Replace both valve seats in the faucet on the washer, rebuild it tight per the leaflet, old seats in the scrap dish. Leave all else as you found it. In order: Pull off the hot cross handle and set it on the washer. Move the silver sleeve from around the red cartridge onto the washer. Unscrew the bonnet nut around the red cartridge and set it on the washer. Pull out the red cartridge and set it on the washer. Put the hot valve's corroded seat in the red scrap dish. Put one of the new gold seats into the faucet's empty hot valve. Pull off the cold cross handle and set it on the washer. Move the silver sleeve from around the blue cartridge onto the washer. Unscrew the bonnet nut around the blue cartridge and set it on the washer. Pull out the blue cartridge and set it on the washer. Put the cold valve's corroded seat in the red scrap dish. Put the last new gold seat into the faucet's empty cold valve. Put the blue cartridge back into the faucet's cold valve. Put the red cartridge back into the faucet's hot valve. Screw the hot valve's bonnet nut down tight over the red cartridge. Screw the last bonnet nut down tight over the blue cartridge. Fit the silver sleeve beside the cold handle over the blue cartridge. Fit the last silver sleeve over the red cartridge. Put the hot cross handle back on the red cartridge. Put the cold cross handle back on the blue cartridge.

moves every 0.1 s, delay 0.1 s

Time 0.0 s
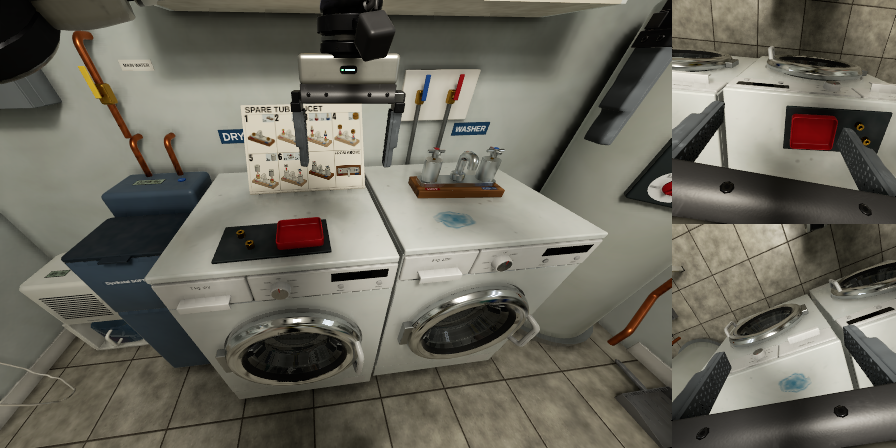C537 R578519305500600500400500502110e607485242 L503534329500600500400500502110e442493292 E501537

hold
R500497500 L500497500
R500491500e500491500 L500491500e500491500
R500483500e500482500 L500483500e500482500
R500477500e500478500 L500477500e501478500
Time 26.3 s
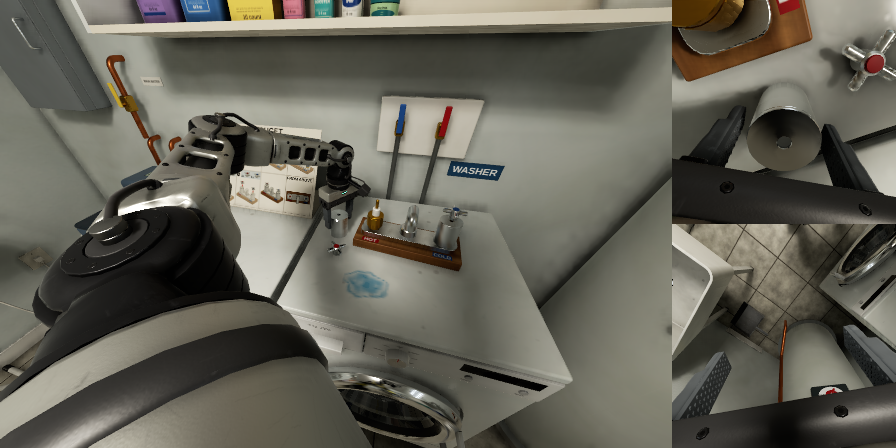C538 R609519210500600500442500581110e576484149 L501610391500600500423500437072e448534345 E555538

L501481500500501500500e497493498
L502474499500503500500e497492499
L505469498500505500500e498492499
L513465497500506500500
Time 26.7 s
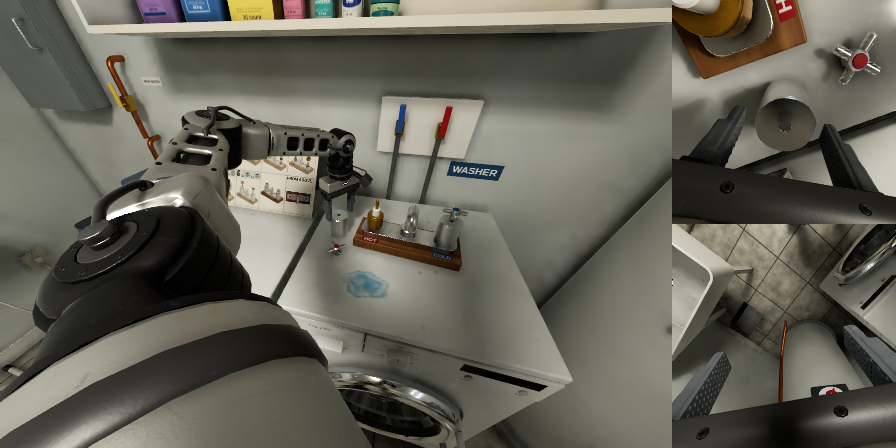C538 R609519210500600500442500581110e576484149 L502601390500600500421500439072e447532345 E555538

L522464495500506501491
L532469493500507501500
L537476492500507500500
L539483492500506500500
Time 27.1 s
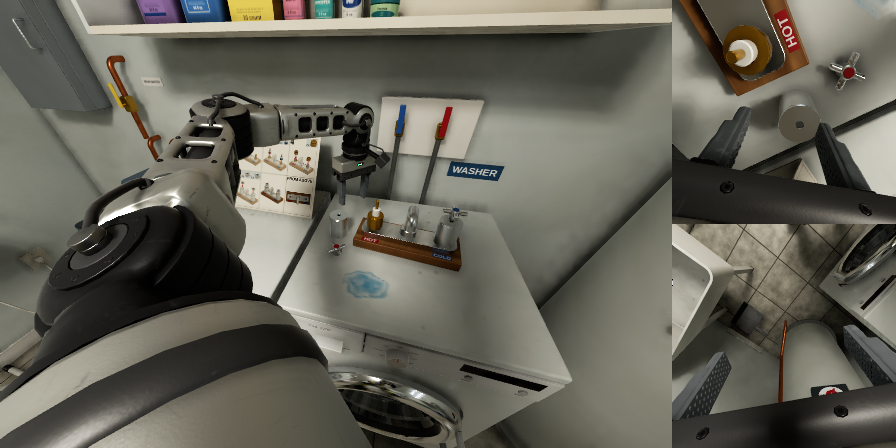C538 R609519210500600500442500581110e576484149 L513587388500600500415500448063e452528346 E555538

L538490492500506500500
L529497494500506500500
L517502496500506500500
L507503498
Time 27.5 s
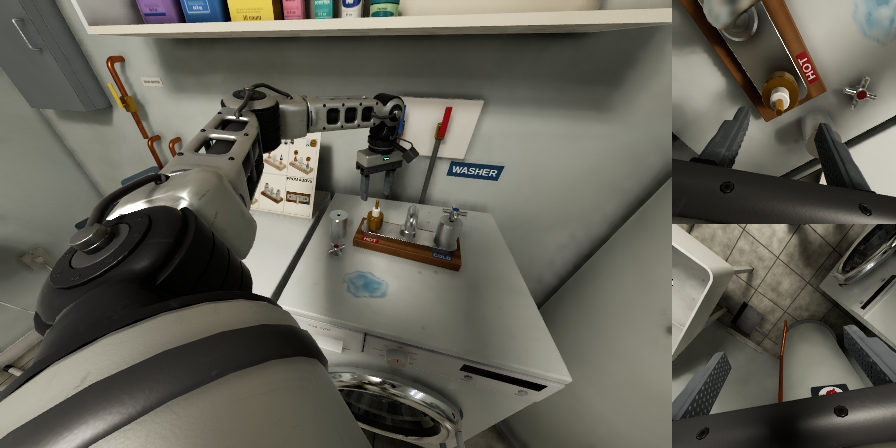C538 R609519210500600500442500581110e576484149 L527583385499600500410500456063e465525348 E555538

L502501499
hold
hold
L501515500
L501531500e503507501
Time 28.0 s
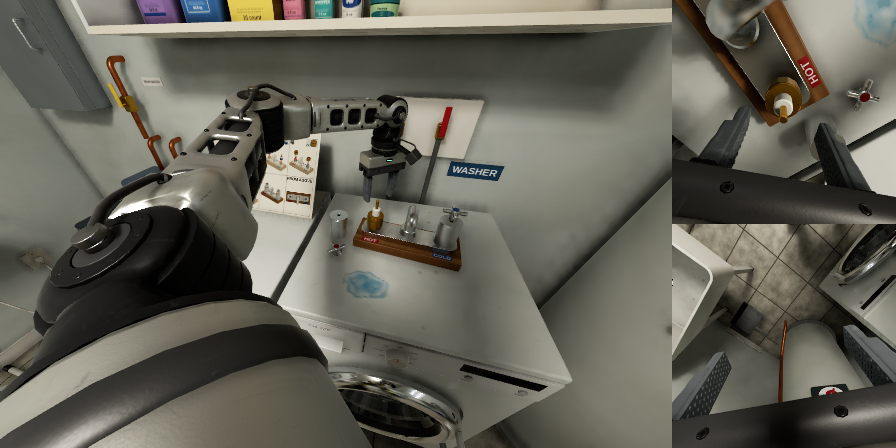C538 R609519210500600500442500581110e576484149 L528584384500600500410500457063e466526348 E555538

L500540500
L500538500
L499527500
L500514500
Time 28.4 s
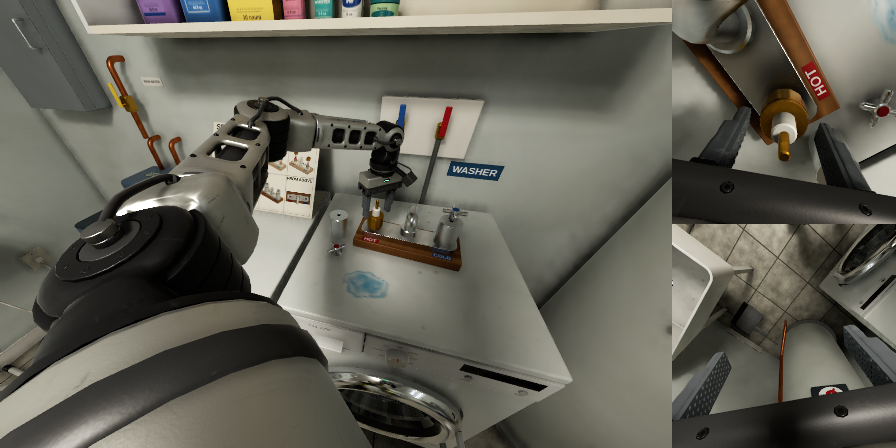C538 R609519210500600500442500581110e576484149 L529599384500600500410500457063e468530348 E555538

L500506500
hold
hold
L500500500500500500460
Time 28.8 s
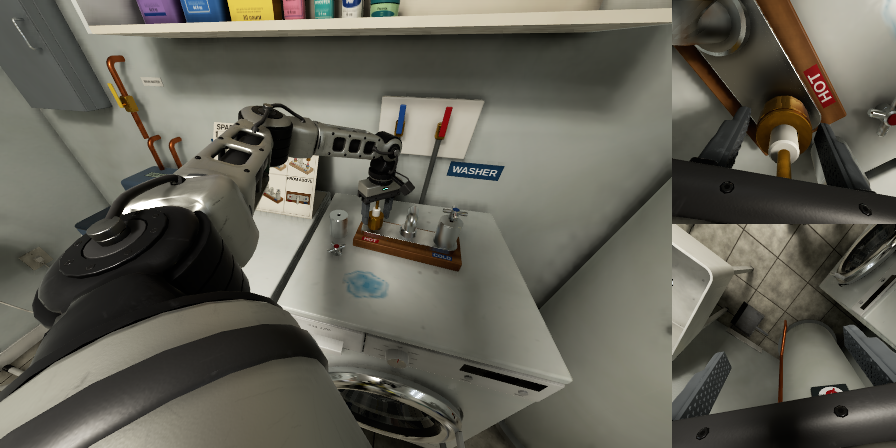C538 R609519210500600500442500581110e576484149 L528603384500600500410500457063e468531348 E555538

L500500500500500500460
L500500500500500500460
L500500500500500500490
L500500500500500500490
L500500500500500500490
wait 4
L500500500500489500500
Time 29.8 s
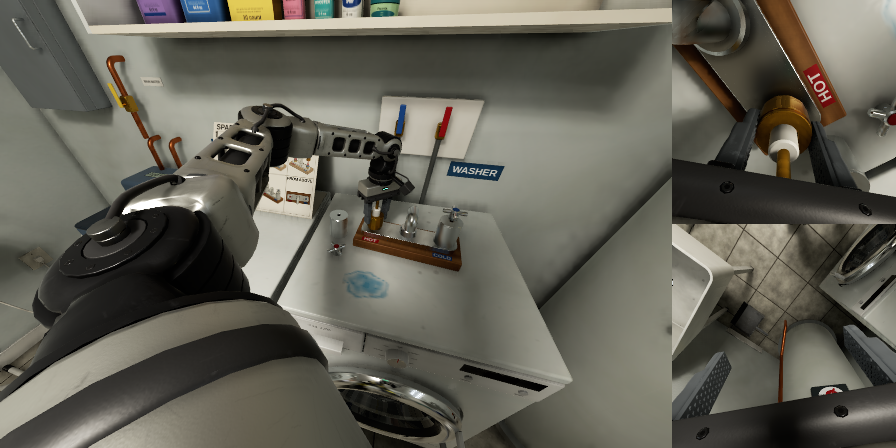C538 R609519210500600500442500581110e576484149 L528603384500600500410500457047e468531348 E555538

L500500500500476500500
L500500500500462500500
L500500500500451500500
L500500500500447500500e502496500
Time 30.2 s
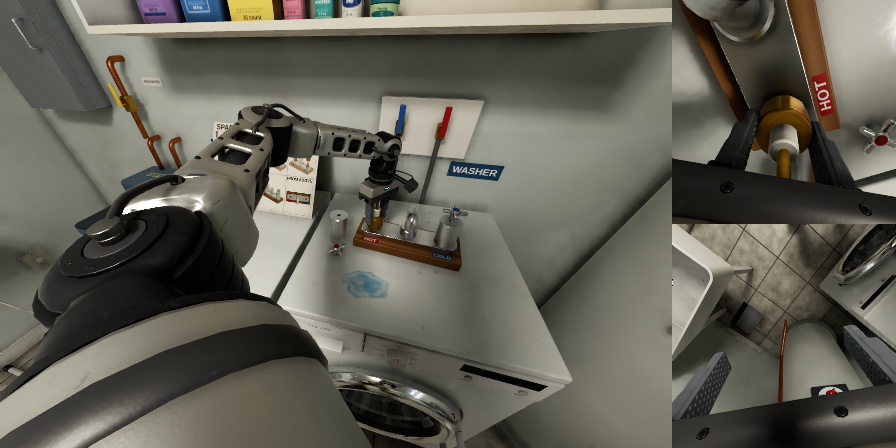C538 R609519210500600500442500581110e576484149 L528603384500600500422500437047e468531348 E555538

L500500500500447500500
L500500500500447500500
L500500500500447500500
L500500500500447500500
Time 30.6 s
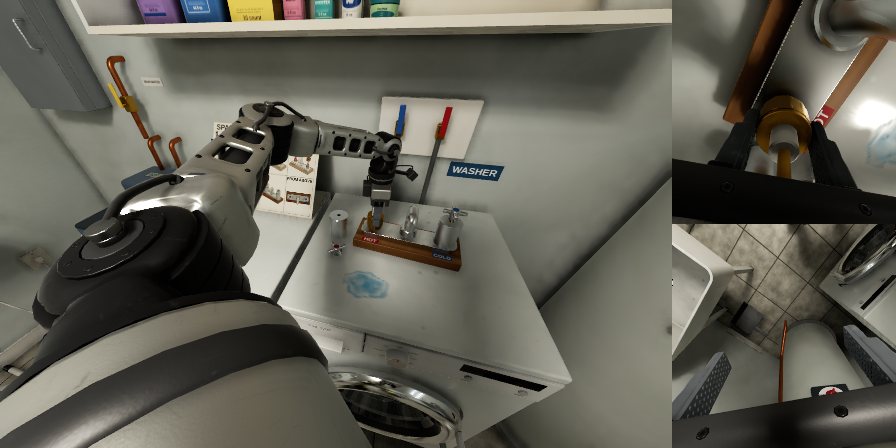C538 R609519210500600500442500581110e576484149 L528603384500600500500500400047e469531348 E555538

L500500500500446500500
L500500500500446500500e502496500
L500500500500447500500
L500500500500447500500
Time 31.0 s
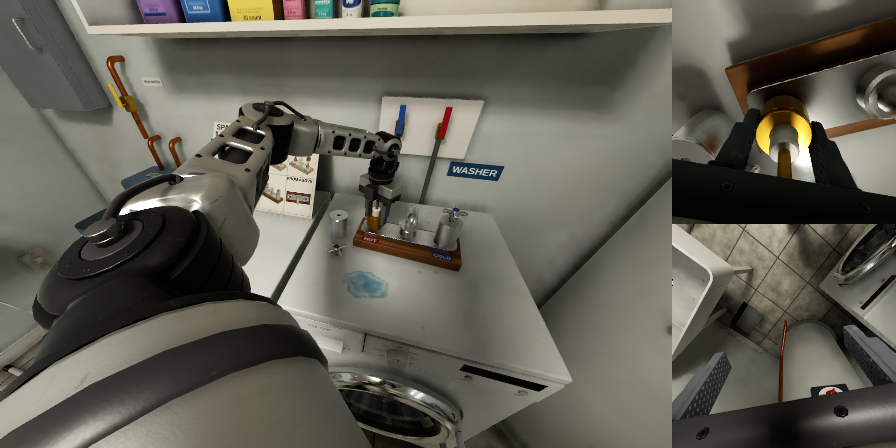C538 R609519210500600500442500581110e576484149 L528603384500600500573500432047e469530348 E555538

L500500500500447500500
L500500500500447500500
L500500500500447501500e502495499
L501500500500447501500
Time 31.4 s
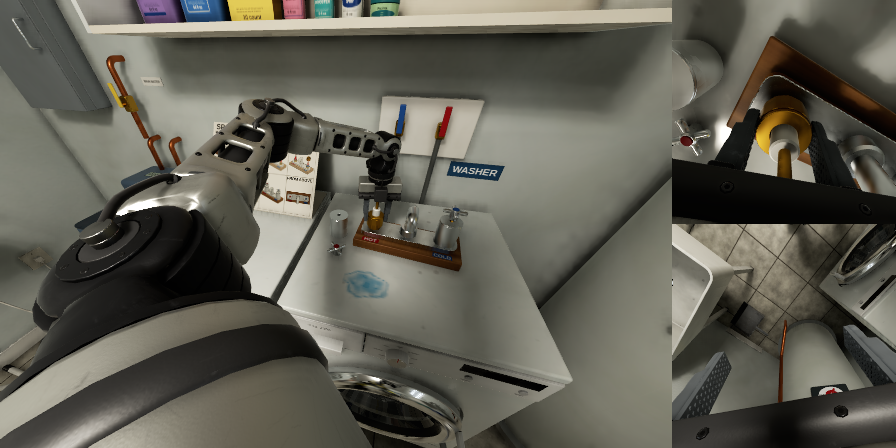C538 R609519210500600500442500581110e576484149 L528603384500600500600500495047e469529348 E555538

L501500500500447501500
L501500500500447501500
L501500500500447500500
L501500500500447500500
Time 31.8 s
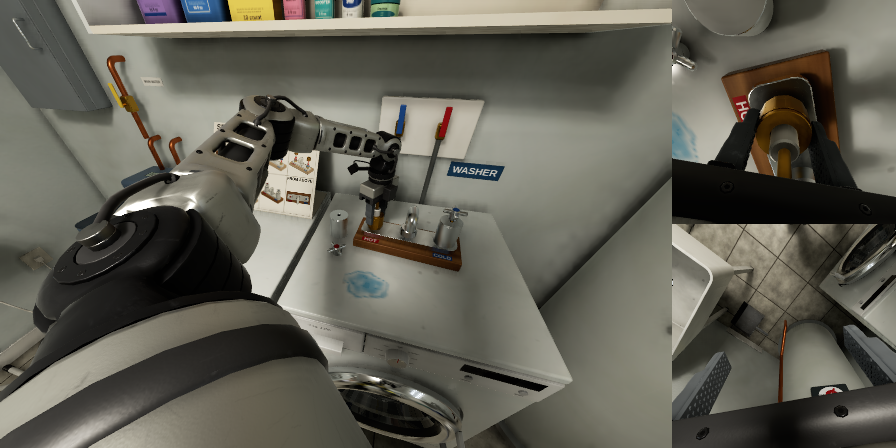C538 R609519210500600500442500581110e576484149 L528603384500600500565500576047e469528348 E555538

L501500500500451500500e502495499
L501500500499469500500
hold
hold
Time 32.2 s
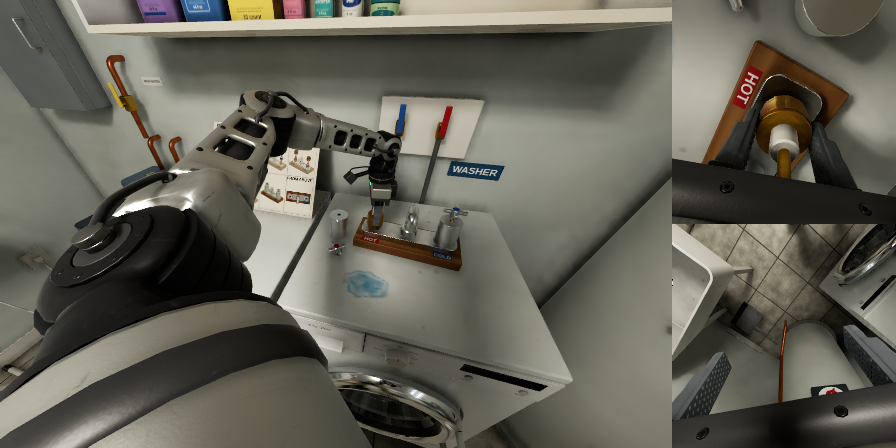C538 R609518210500600500442500581110e576484149 L528602384500600500507500600047e470526348 E555538

L501500500499500500500
hold
L501500500499500500511
hold
hold
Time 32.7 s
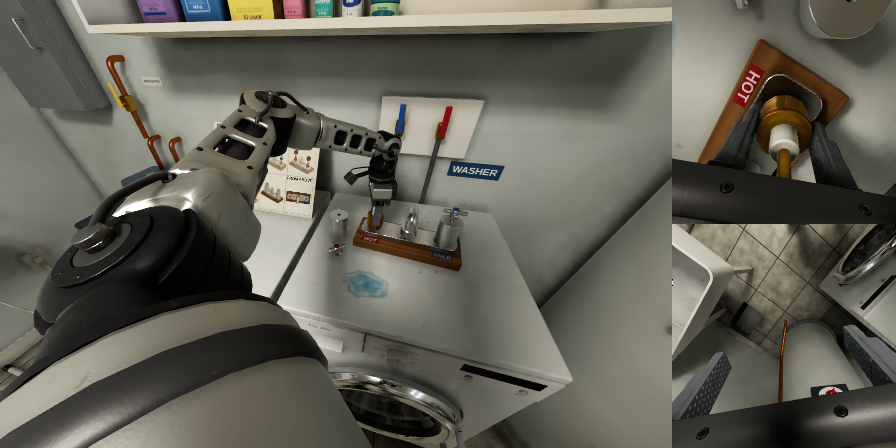C538 R609518210500600500442500581110e576484149 L529602384500600500503500600058e470526348 E555538

hold
L500500500500504500500
L500500500500522500500
L500500500500541500500
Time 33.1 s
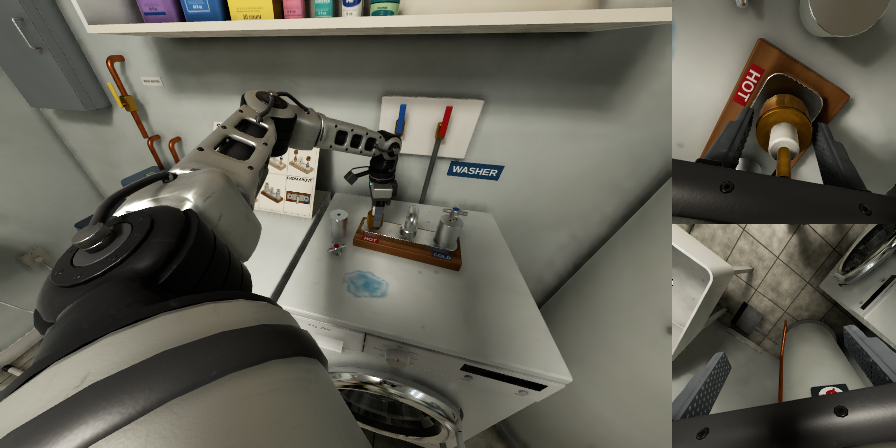C538 R609518210500600500442500581110e576484149 L529602384500600500505500600058e470526348 E555538

L499500500500550500500
L499500500500551500500
L500500500500551500500
L500500500500552500500
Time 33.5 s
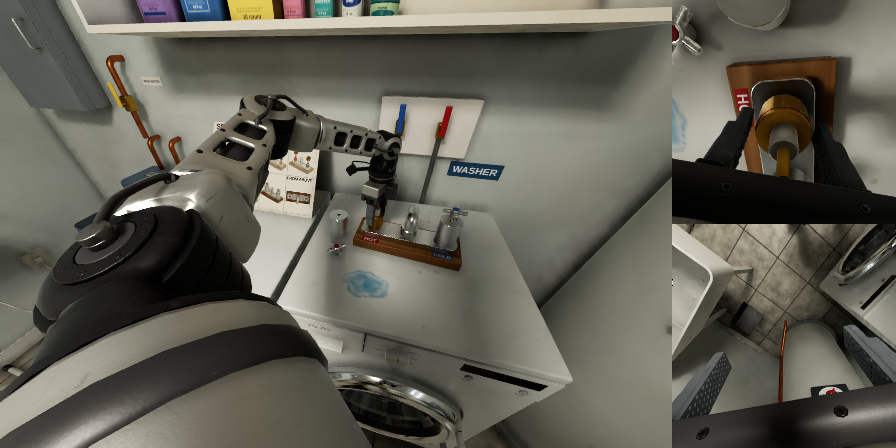C538 R609518210500600500442500581110e576484149 L528602384500600500568500574058e469528348 E555538

L500500500500552500500e500500500
L500500500500551499500
L501500500500551499500
L500500500500551500500
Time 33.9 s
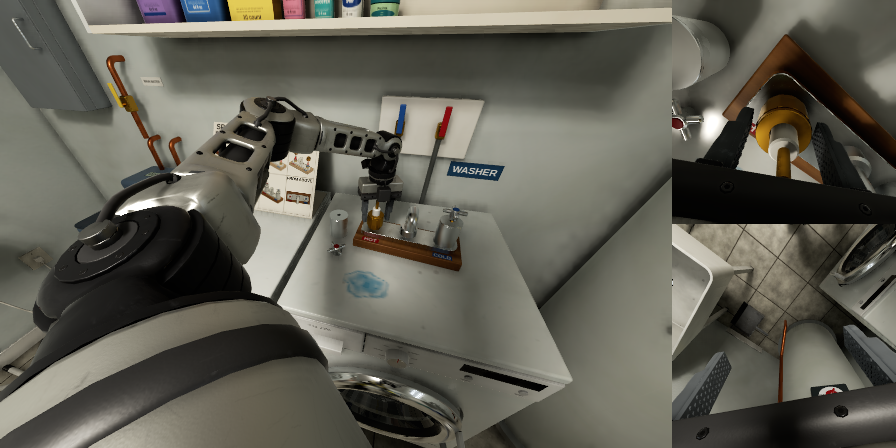C538 R609519210500600500442500581110e576484149 L529602384500600500600500504058e469529348 E555538

L500500500500551500500
L500500500500551500500e501499500
L500500500500552500500
L501499500500552499500
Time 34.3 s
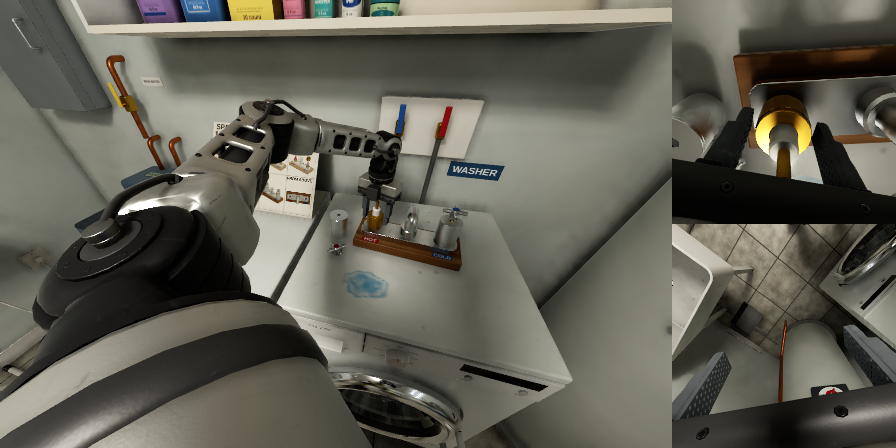C538 R609519210500600500442500581110e576484149 L528602384500600500574500433058e469529348 E555538

L500500500500551499500
L499500500500551500500
L500500500500551500500
L500501500500551500500e500500500
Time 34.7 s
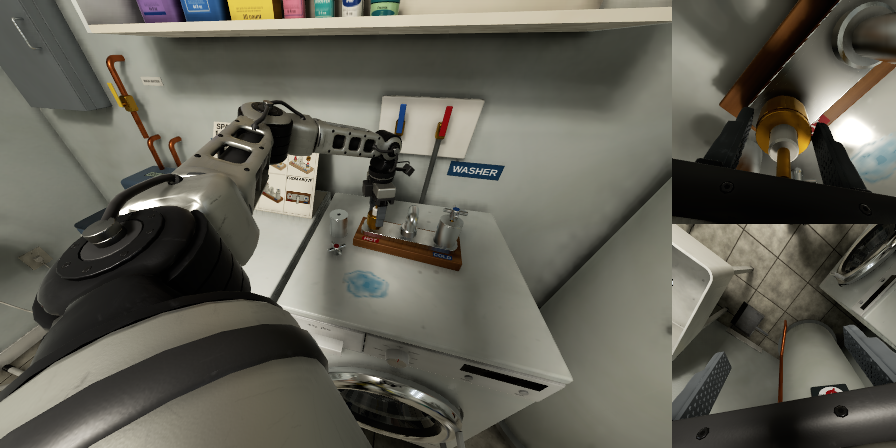C538 R609518210500600500442500581110e576484149 L529602384500600500505500400058e468530348 E555538

L500500500500551500500
L500500500500551500500
L500500500500551500500
L500500500500552500500
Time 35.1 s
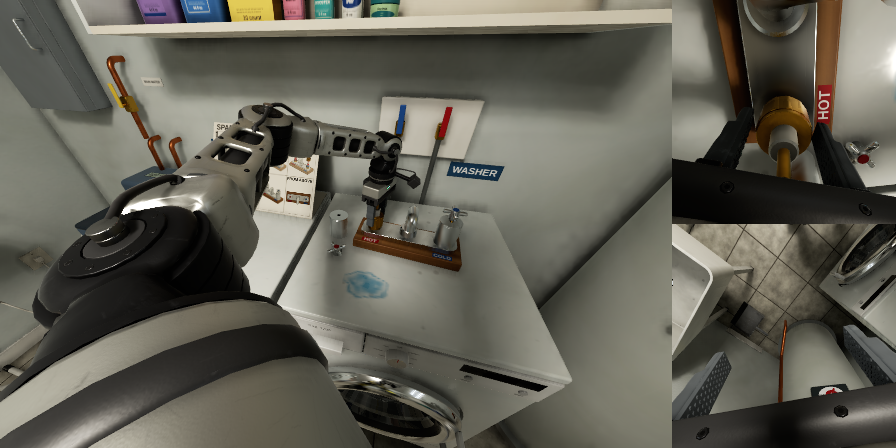C538 R609519210500600500442500581110e576484149 L529603384500600500441500419058e468531348 E555538

L500500500500552500500e501498500
L500500500500551500500
L500500500500551500500
L499501500499548500500
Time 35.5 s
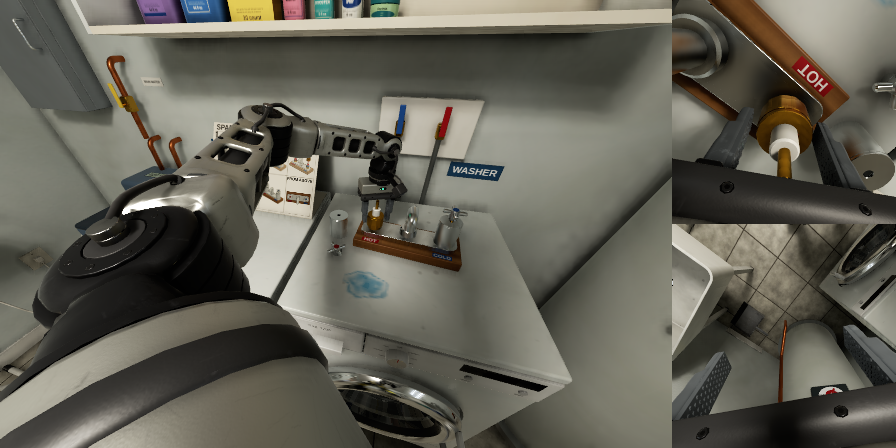C538 R609519210500600500442500581110e576484149 L529603384500600500400500495058e468531348 E555538

L500500500499529500500
L500499500500510500500
hold
L500500500500500500460
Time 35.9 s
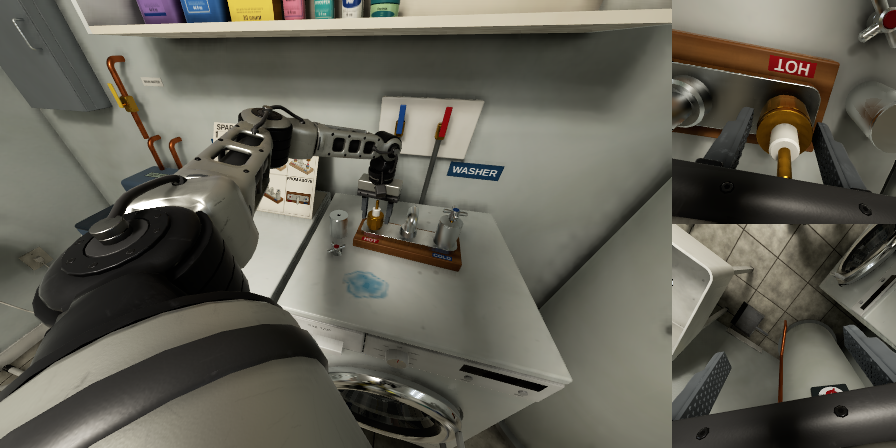C538 R609519210500600500442500581110e576484149 L528603384500600500408500540058e468532348 E555538

L500500500500499500460
L501500500500500500460
L501500500500500500490
L501500500500496500490
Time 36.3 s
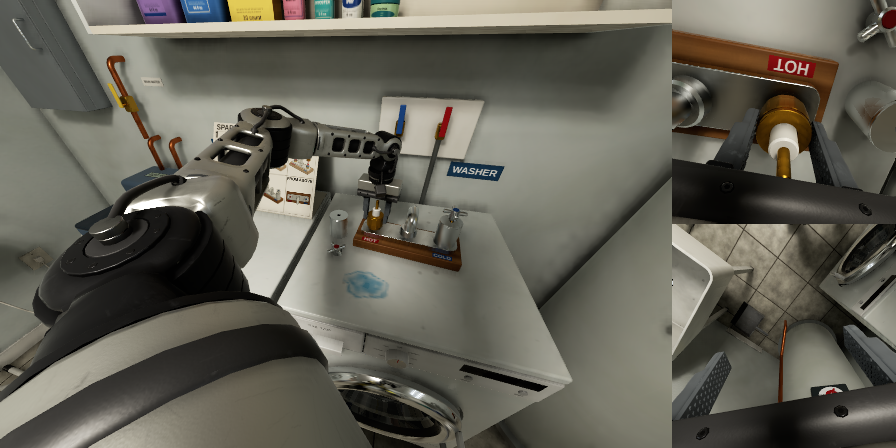C538 R609519210500600500442500581110e576484149 L528603384500600500408500540048e468532348 E555538

L500500500500478500490
L500500500500459500500
L501500500500450500500
L501500500500448500500e503495500
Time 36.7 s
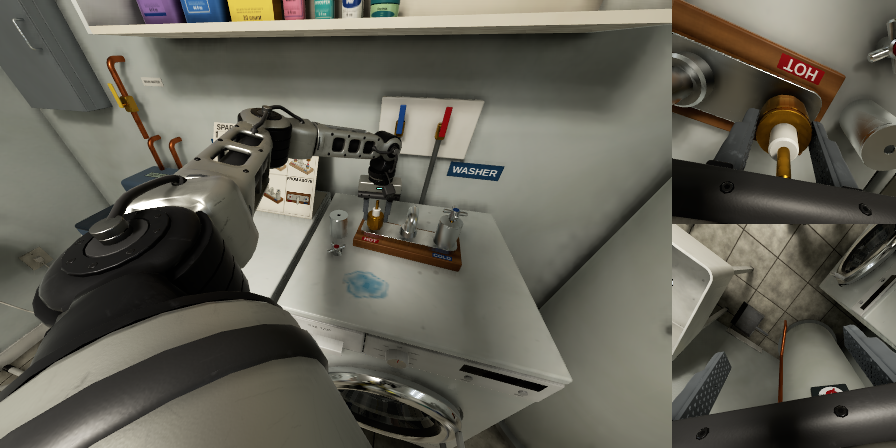C538 R609519210500600500442500581110e576484149 L528603384500600500400500508048e468532348 E555538

L501500500500448500500
L500500500500449500500
L500500500500449500500
L500500500500448501500
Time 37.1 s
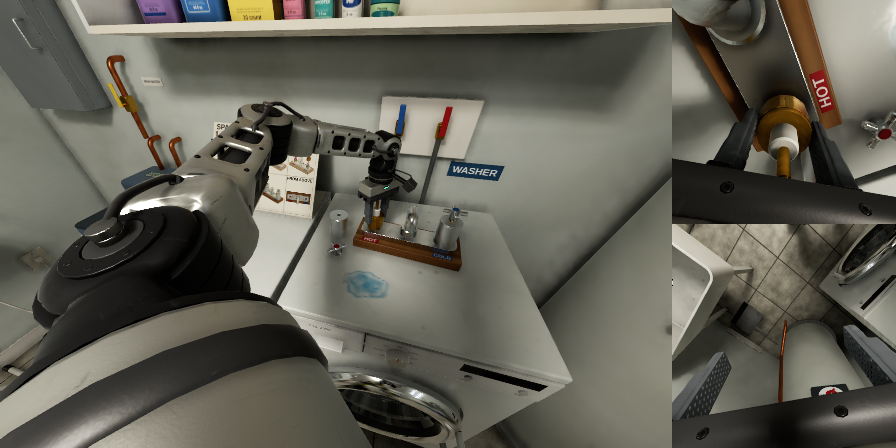C538 R609519210500600500442500581110e576484149 L528602384500600500424500435048e468531348 E555538

L501500500500448501500
L501500500500448500500
L500500500500448500500
L500500500500449500500e502496500
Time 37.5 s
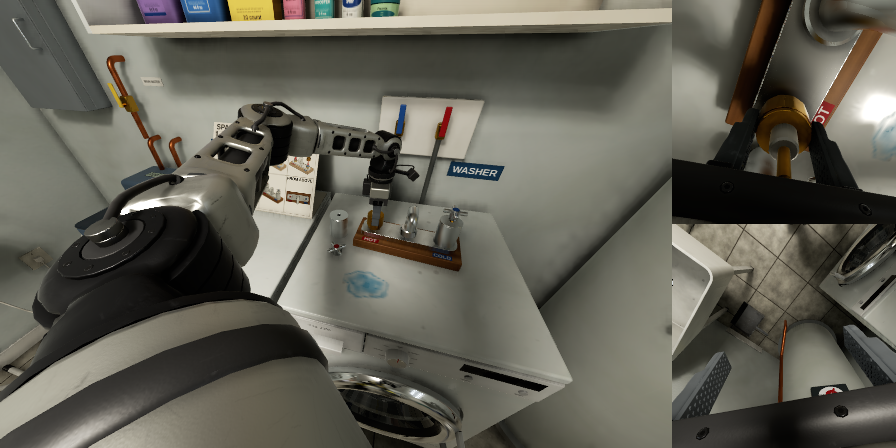C538 R609519210500600500442500581110e576484149 L528602384500600500482500402048e468531348 E555538

L500500500500449500500
L501500500500448500500
L501500500500448500500
L500500500500448500500
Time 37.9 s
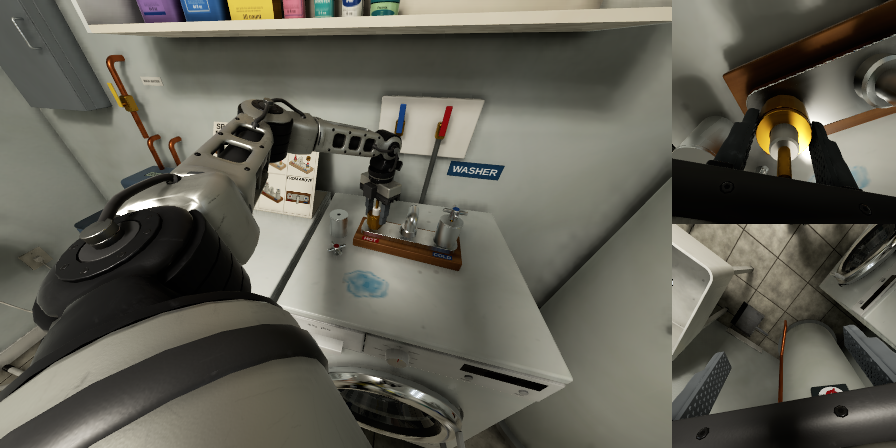C538 R609518210500600500442500581110e576484149 L528602384500600500557500418048e469529348 E555538

L500500500500448500500
L500500500500449500500e501497500
L501500500500449500500
L501500500500448500500
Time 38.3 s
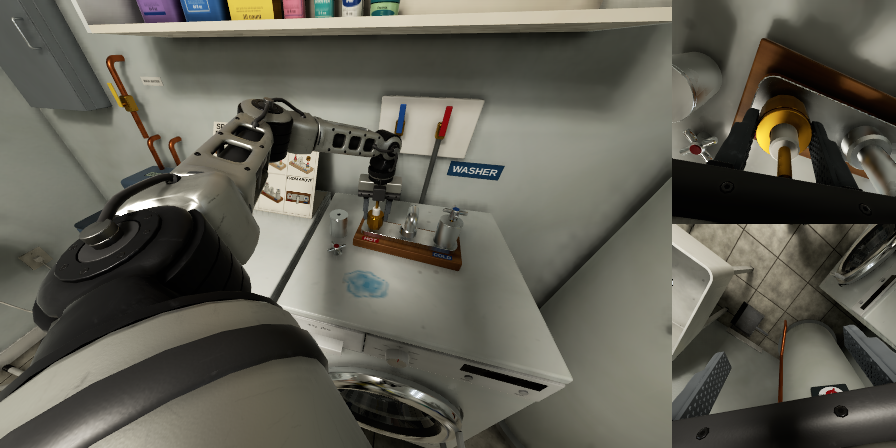C538 R609518210500600500442500581110e576484149 L528602384500600500600500492048e469529348 E555538

L501500500500448500500e501496499
L500500500500448500500
L500500500500448500500
L501500500500449500500
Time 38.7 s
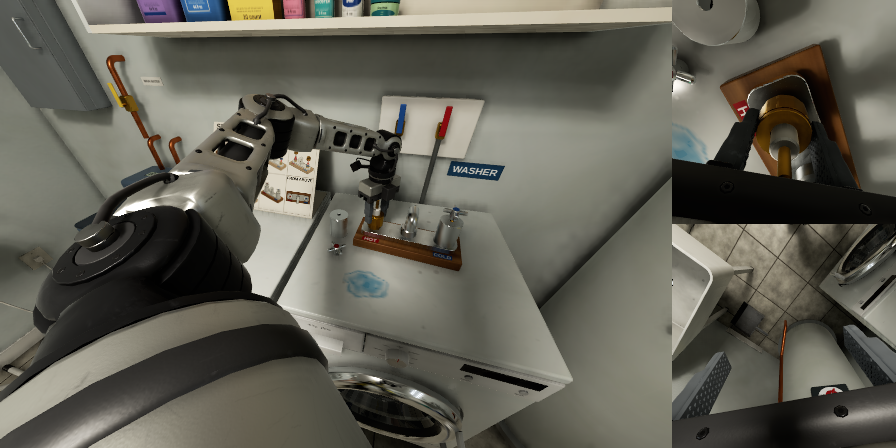C538 R609518210500600500442500581110e576484149 L528602384500600500576500565048e469527348 E555538

L501500500500449500500
L501500500500452500500
L501500500500470500500e503496500
L501500500500489500500
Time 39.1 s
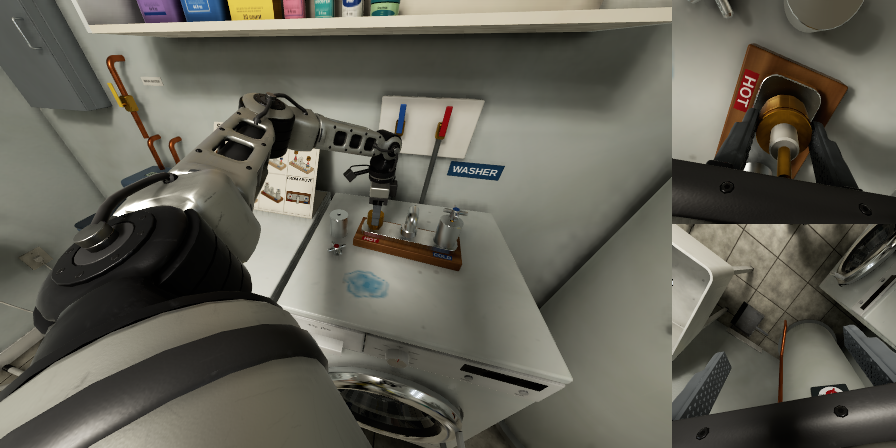C538 R609518210500600500442500581110e576484149 L528602384500600500510500600048e469527348 E555538

hold
hold
L501500500500501500510
hold
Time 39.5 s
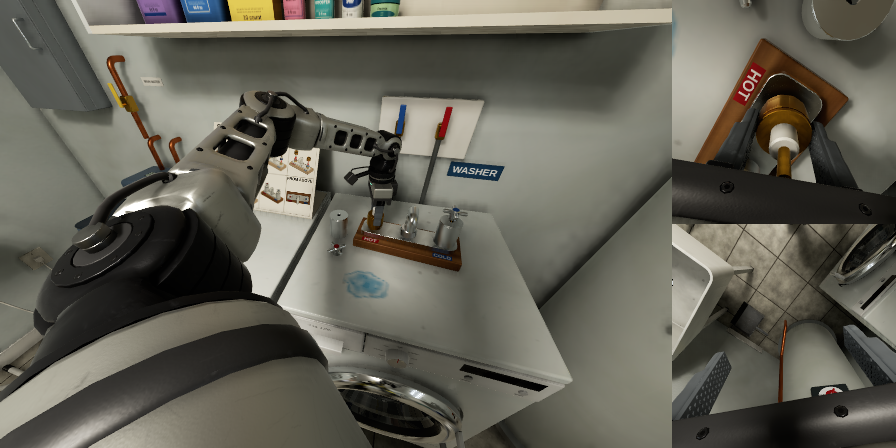C538 R609519210500600500442500581110e576484149 L528602384500600500500500600048e470526348 E555538

hold
hold
L499501500500504500500
L499501500500522500500
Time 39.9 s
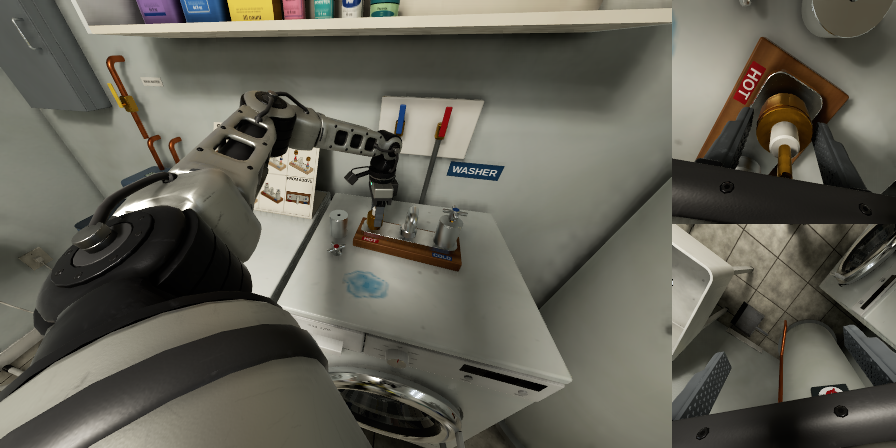C538 R609519210500600500442500581110e576484149 L529602384500600500501500600058e470526348 E555538

L500500500500541500500
L500500500500550500500
L500500500500551500500
L499500500500551500500
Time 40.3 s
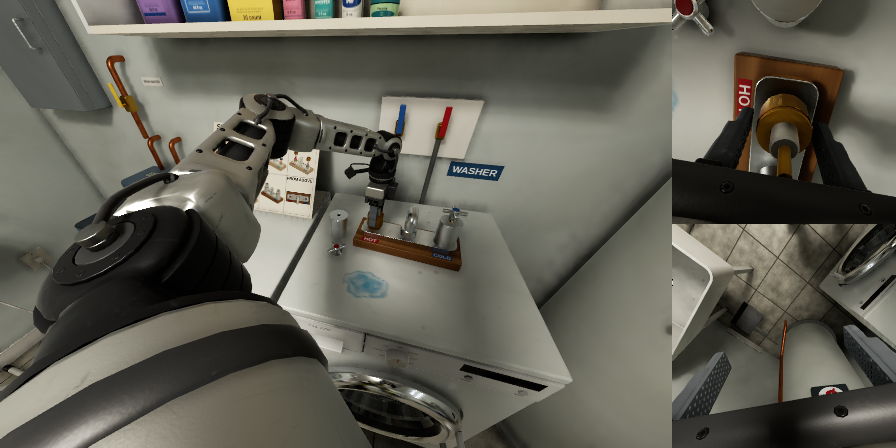C538 R609519210500600500442500581110e576484149 L529602384500600500551500586058e469528348 E555538

L500500500500552500500
L500500500500552500500e501499500
L500500500500551500500
L501499500500552500500
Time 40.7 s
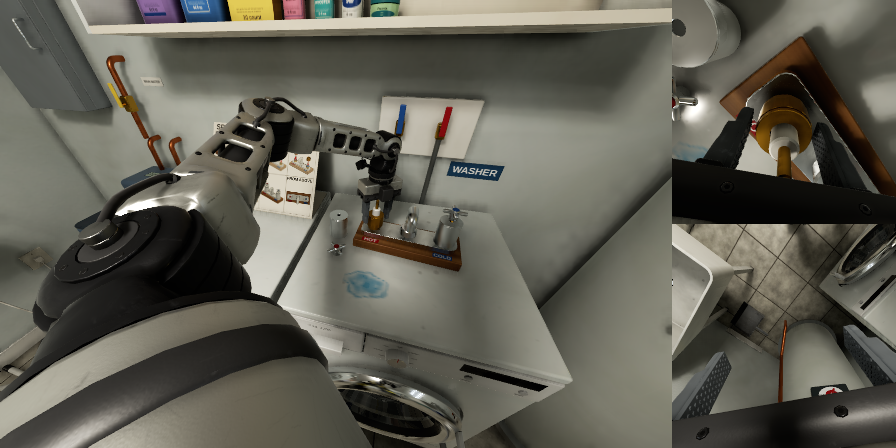C538 R609519210500600500442500581110e576484149 L528602384500600500597500525058e469528348 E555538

L500500500500552500500
L500500501500551500500
L500500500500551500500
L500500500500552500500
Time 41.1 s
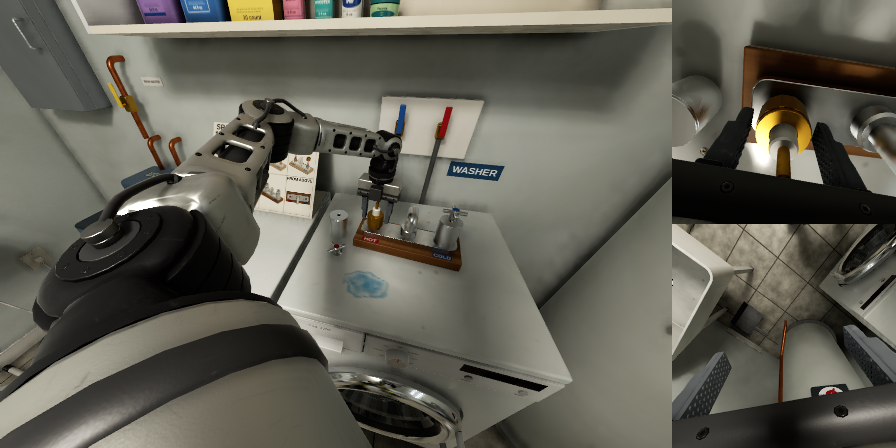C538 R609519210500600500442500581110e576484149 L528602384500600500591500458058e469530348 E555538

L500500500500552500500e498499499
L500500500500552500500
L500500500500552500500
L500501500499551500500
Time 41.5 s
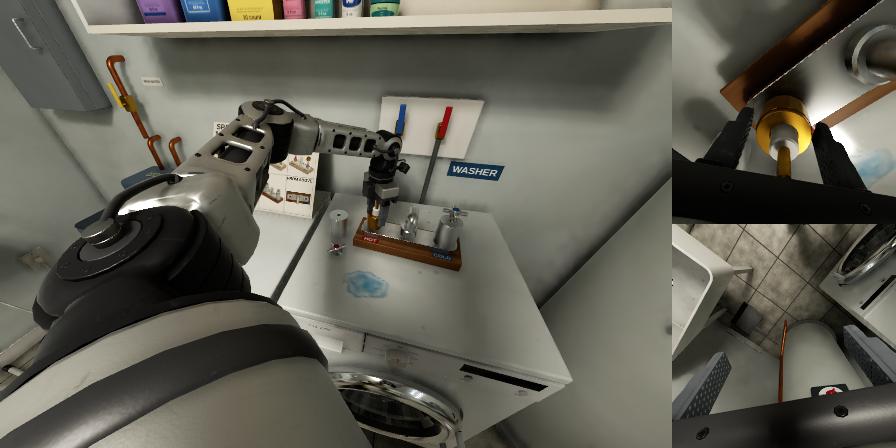C538 R609519210500600500442500581110e576484149 L528602384500600500534500406058e469530348 E555538

L500501500499551500500
L500500500500552499500
L500500500500552499500e500497500
L500500500500551500500
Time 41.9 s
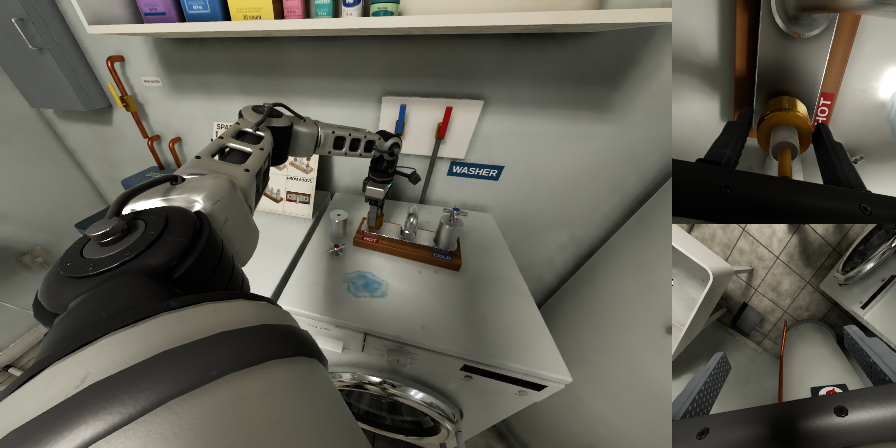C538 R609519210500600500442500581110e576484149 L528602384500600500449500414058e468531348 E555538

L500499500500551500500
L500500500500552500500
L500500500500552500500
L500500500500551500500
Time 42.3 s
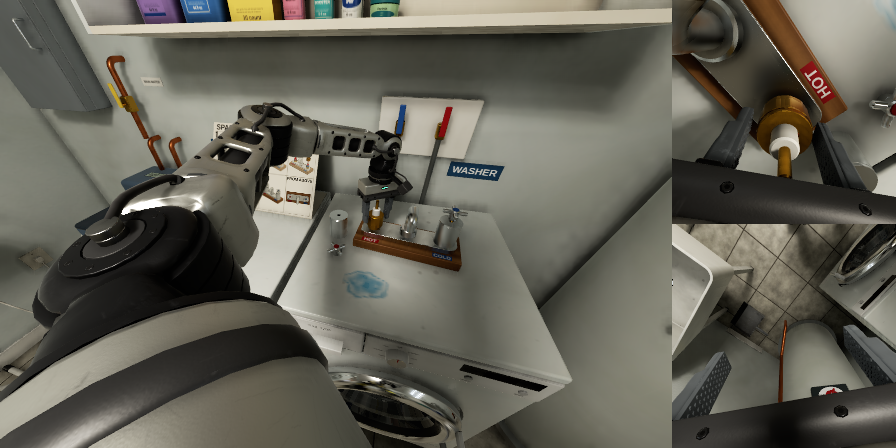C538 R609519210500600500442500581110e576484149 L529602384500600500403500476058e468531348 E555538

L500500500500548500500
L500500500500530500500
L499500500500510500500
hold
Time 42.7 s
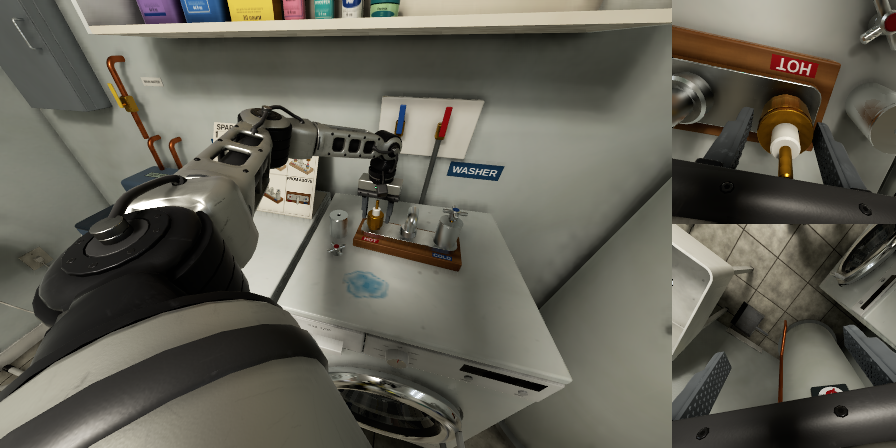C538 R609519210500600500442500581110e576484149 L529602384500600500408500539058e468532348 E555538

L500500500500500500460
L500500500500500500460
L501500500500500500460
L501500500500500500490
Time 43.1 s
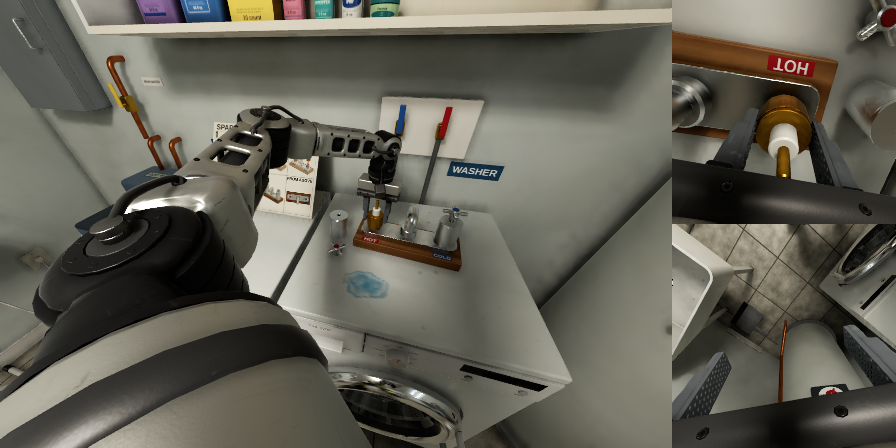C538 R609519210500600500442500581110e576484149 L528602384500600500408500540048e468532348 E555538

L500500500500496500490
L500500500500478500490
L500500500500459500500e502495500
L501500500500450500500
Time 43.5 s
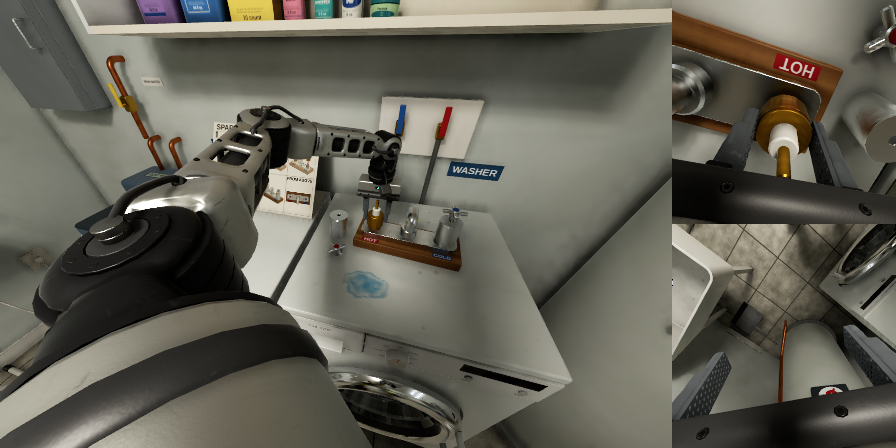C538 R609519210500600500442500581110e576484149 L528602384500600500402500518048e468532348 E555538

L501500500500448500500
L501500500500448500500
L500500500500449500500
L500500500500449500500
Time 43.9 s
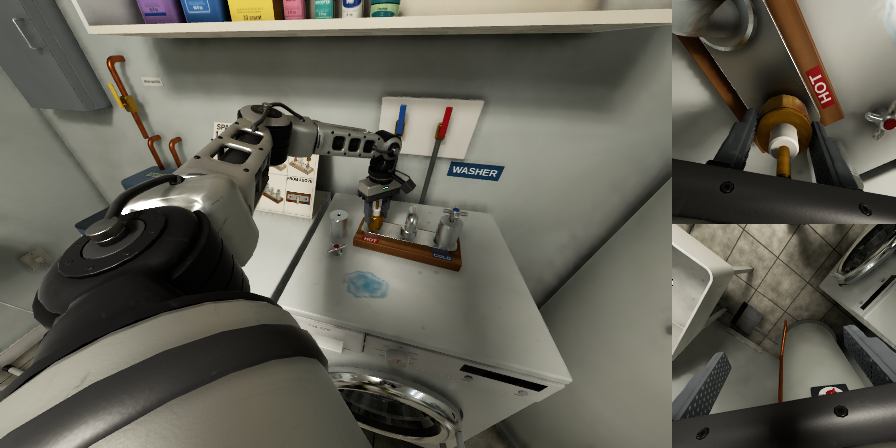C538 R609519210500600500442500581110e576484149 L529602384500600500417500444048e468531348 E555538

L500500500500448500500
L501500500500448500500
L501500500500448500500e503496500
L501500500500448500500
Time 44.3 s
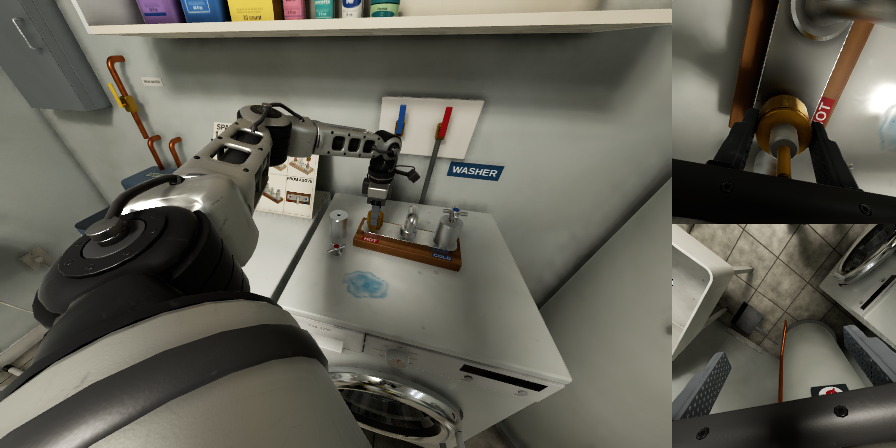C538 R609519210500600500442500581110e576484149 L528602384500600500482500402048e468531348 E555538

L501500500500449500500
L500500500500449500500
L500500500500448500500
L501500500500448500500
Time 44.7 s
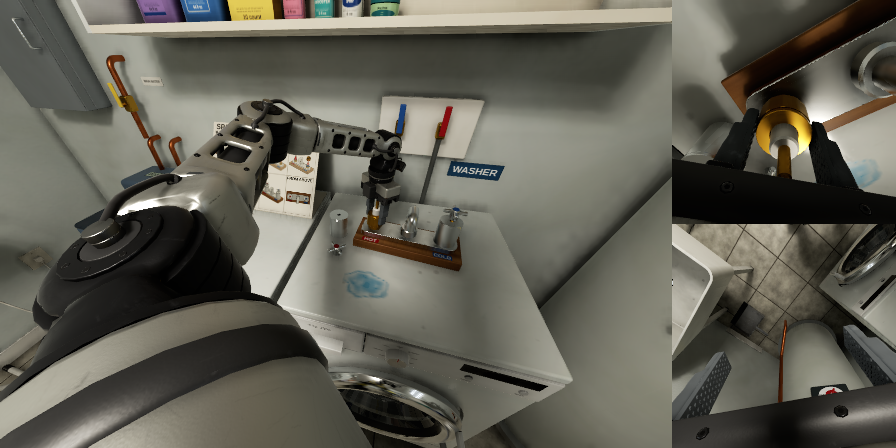C538 R609518210500600500442500581110e576484149 L528602384500600500556500417048e468530348 E555538

L501500500500448500500e503496500
L501500500500448500500
L501500500500449500500
L501500500500449500500
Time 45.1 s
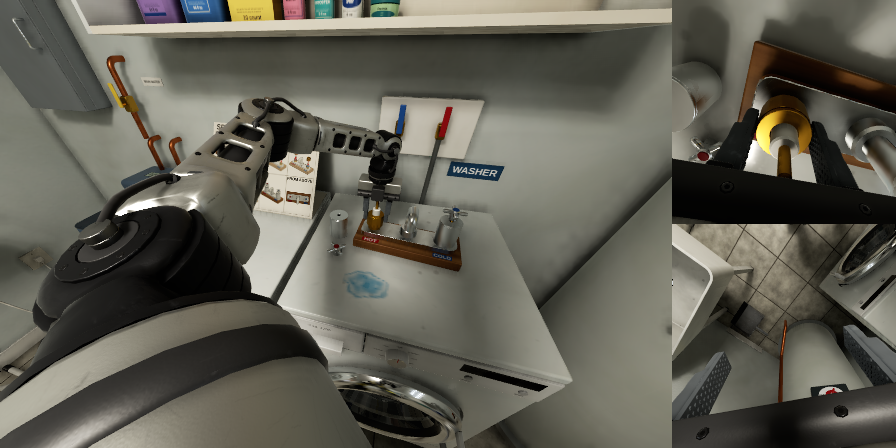C538 R609519210500600500442500581110e576484149 L528602384500600500598500482048e469529348 E555538

L500500500500448500500
L500500500500448500500e502497500
L501500500500448500500
L501500500500448500500
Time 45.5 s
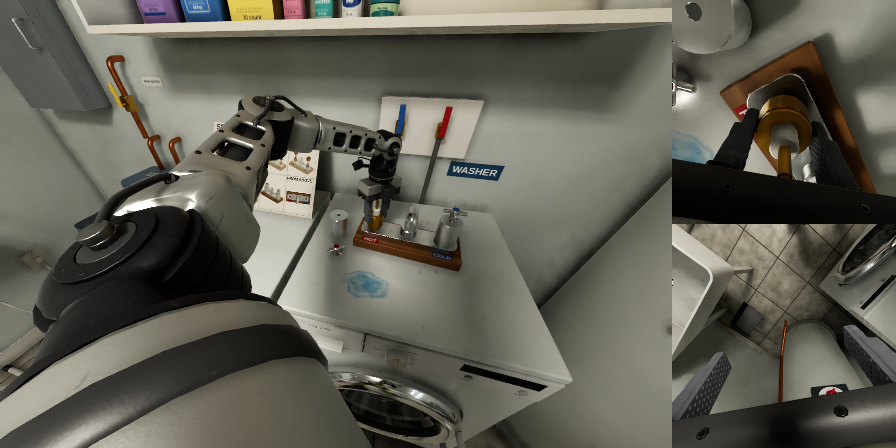C538 R609519210500600500442500581110e576484149 L528602384500600500582500557048e469528348 E555538

L501500500500449500500
L500500500500449500500e502496500
L500500500500452500500
L501500500500470500500
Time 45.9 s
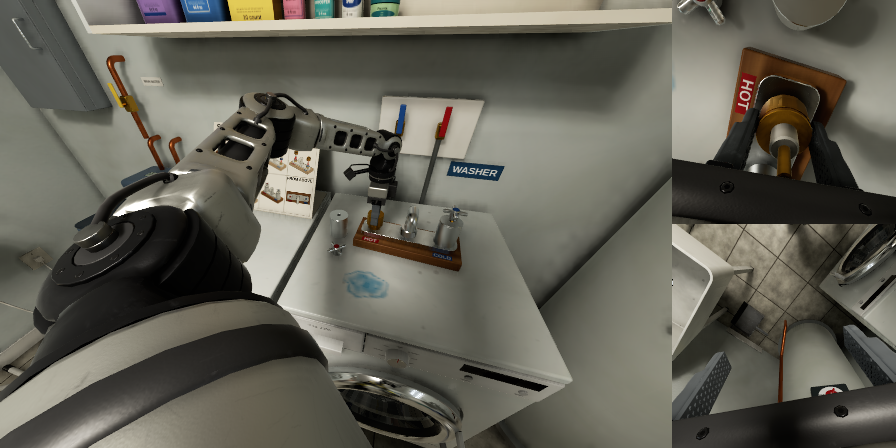C538 R609519210500600500442500581110e576484149 L528602384500600500519500598048e469527348 E555538

L501500500500489500500
hold
hold
L500500500500501500510
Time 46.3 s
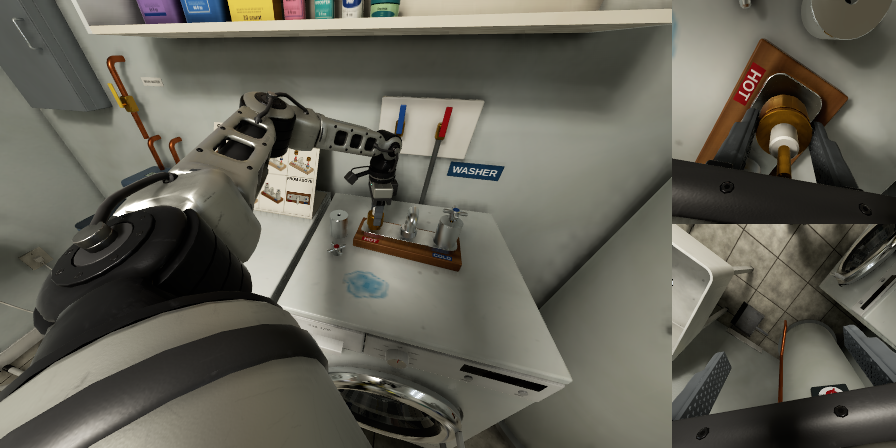C538 R609519210500600500442500581110e576484149 L528602384500600500501500600048e470527348 E555538

hold
hold
L500500500
L500500500500503500500
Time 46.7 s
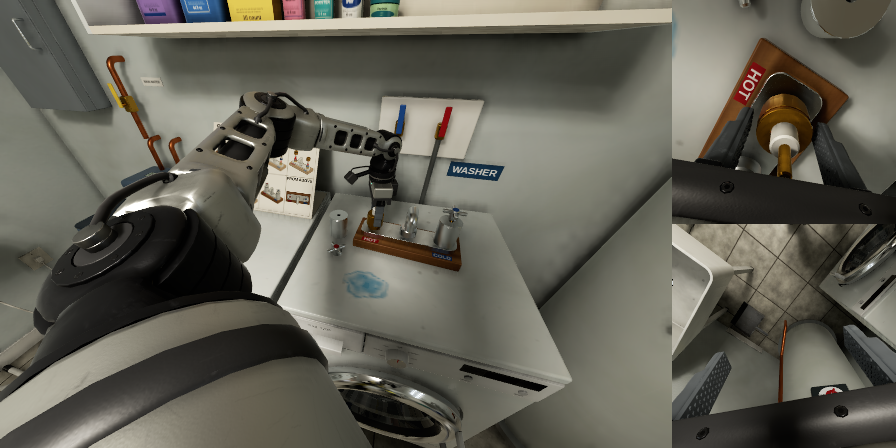C538 R609519210500600500442500581110e576484149 L529602384500600500501500600058e470527348 E555538

L500500500500522500500
L500500500500541500500
L500500500500550500500
L499501500500552500500
